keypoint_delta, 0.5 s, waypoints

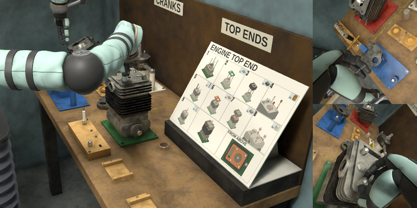R -92 484 1145, 1 100 -2, -6 2 100, 3, tips 15 28 89, 16 50 91, 5 37 60. L -329 430 1402, 19 91 -38, 42 -42 -80, 32, tips 13 -16 105, 20 -61 105, 5 -62 105. Base. Camera 1477, 1 44 90, 100 -2 0

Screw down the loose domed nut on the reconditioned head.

R500500496481500516517499488t501506497i501491496m500500496 L500500501503499496499503503t500500500i500500500m500500500 B500500500
